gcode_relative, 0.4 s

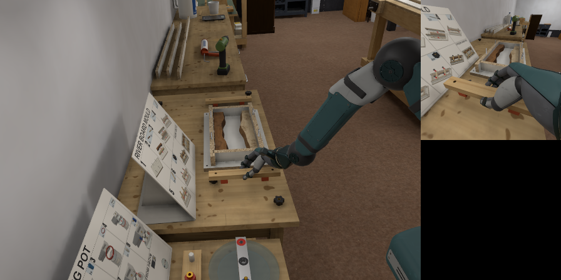R 536 449 45, 0 64 -77, 100 -1 0, 26, tips 15 27 124, 24 68 125, 7 68 125. Base. Camera -313 543 732, 84 1 -54, -3 -100 -7

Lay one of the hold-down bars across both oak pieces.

G91 G1 X8.9 Y14.9 Z58.5 A-0.1 B0.0 C0.3 S11.6
